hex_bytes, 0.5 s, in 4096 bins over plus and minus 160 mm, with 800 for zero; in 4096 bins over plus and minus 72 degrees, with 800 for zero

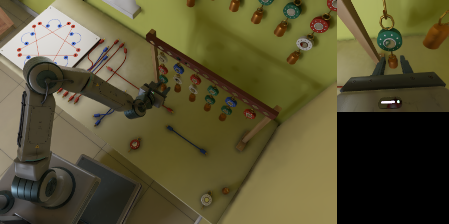R -32 1053 525, 48 53 70, 82 0 -57, 40. Base. Camera 1131, -1 93 36, 100 1 0

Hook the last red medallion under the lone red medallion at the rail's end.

78A7F96DD8028098029BB800800800
